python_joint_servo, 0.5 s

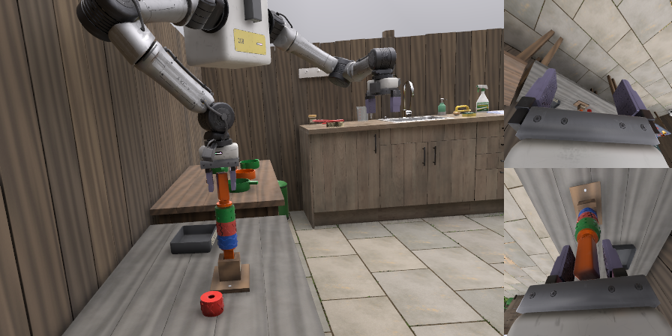R joints 43 79 -105 119 41 -46 -61, 222 -416 982, 0 0 -100, -83 -55 0, 45. L joints 45 41 -59 105 59 -94 115, 485 210 1126, 1 -3 -100, 88 -47 3, 94. Torso joints 620. Base. Camera 780 -1154 1188, -52 83 -18, 85 52 -7
right.servo_j([0.754, 1.383, -1.841, 2.072, 0.712, -0.794, -1.072])
right.gripper.move(0.045)
left.servo_j([0.792, 0.714, -1.026, 1.829, 1.033, -1.649, 2.004])
left.gripper.move(0.094)
torso.move(0.620)
base.move(0.000, 0.000, 0.000)

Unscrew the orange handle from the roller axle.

right.servo_j([0.618, 1.387, -1.687, 2.072, 0.721, -0.817, -0.032])
